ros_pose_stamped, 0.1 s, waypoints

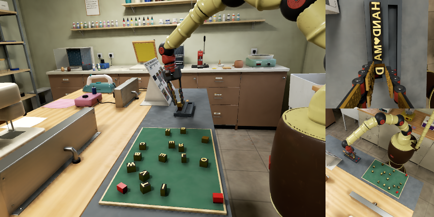R 668 -243 77, -20 -4 -98, -95 -24 21, 23. Base. Camera 246 772 400, 43 -84 -32, -89 -45 -4
pose: {position: {x: 0.6681, y: -0.2432, z: 0.0771}, orientation: {x: 0.784, y: -0.611, z: -0.068, w: 0.081}}
gripper: {position: 0.0234}
base: {forward: 0.0000, left: 0.0000, turn_left: 0.000}

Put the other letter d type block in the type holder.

pose: {position: {x: 0.6683, y: -0.2425, z: 0.0613}, orientation: {x: 0.785, y: -0.611, z: -0.068, w: 0.079}}
gripper: {position: 0.0176}
base: {forward: 0.0003, left: 0.0001, turn_left: 0.000}
